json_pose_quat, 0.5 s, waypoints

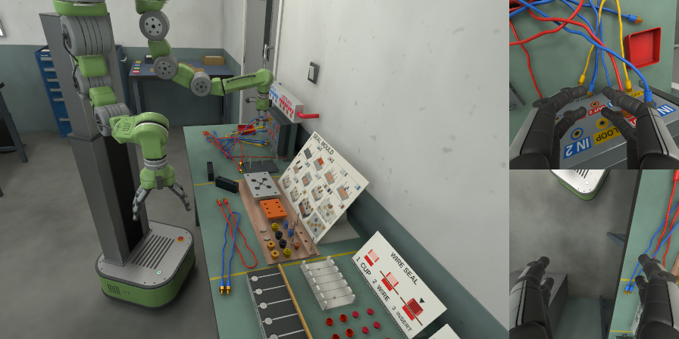R 406 -420 187, 0 0 -100, 82 57 0, 126, tips 18 -74 147, 18 74 147, -18 74 147, -18 -74 147. L 519 442 152, -4 20 -98, -18 96 21, 23, tips 18 19 147, 18 -19 147, -18 -19 146, -18 19 147. Base. Camera 801 -1021 756, -17 83 -52, 97 24 6
{"right": {"position": [0.406, -0.420, 0.187], "rotation": [0.000, -0.463, -0.886, 0.001], "gripper": 0.126, "thumb": [0.018, -0.074, 0.147], "index": [0.018, 0.074, 0.147], "middle": [-0.018, 0.074, 0.147], "ring": [-0.018, -0.074, 0.147]}, "left": {"position": [0.519, 0.442, 0.152], "rotation": [0.011, 0.093, -0.990, -0.103], "gripper": 0.023, "thumb": [0.018, 0.019, 0.147], "index": [0.018, -0.019, 0.147], "middle": [-0.018, -0.019, 0.146], "ring": [-0.018, 0.019, 0.147]}, "base": [0.000, 0.000, 0.000]}

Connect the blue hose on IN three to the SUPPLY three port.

{"left": {"position": [0.527, 0.450, 0.069], "rotation": [0.004, 0.027, -0.989, -0.146], "gripper": 0.022, "index": [0.018, -0.019, 0.146], "middle": [-0.018, -0.018, 0.146]}}
